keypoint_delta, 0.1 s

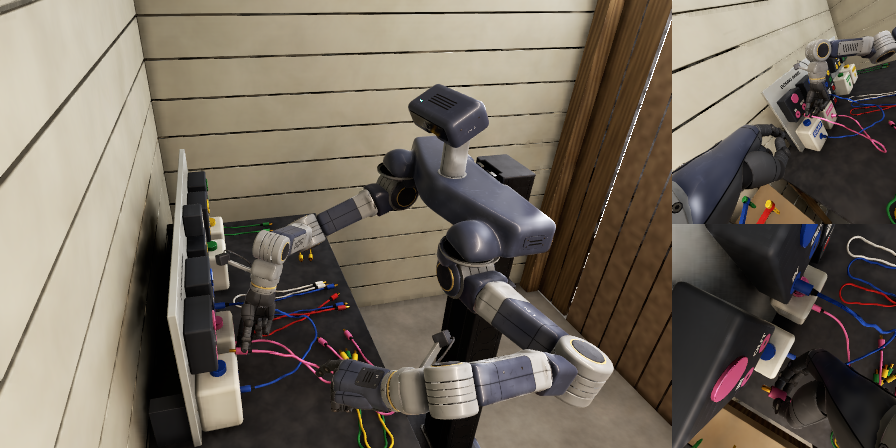R -191 787 780, -9 56 -82, -23 79 57, 11, tips 14 34 124, 23 60 125, 6 60 125, -10 43 56, -22 42 51. L 35 679 557, -20 94 27, 87 30 -38, 0, tips 32 -78 94, 29 -110 121, 5 -40 64, -10 -38 58, -22 -38 54. Base. Camera 1014, 1 51 86, 100 -2 0

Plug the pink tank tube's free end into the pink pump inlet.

R498499500499509505503492493t501513496i499494498m500493497r500499500l501500501 L500500500t500500500i500500500r500500501l500500500 B500500500
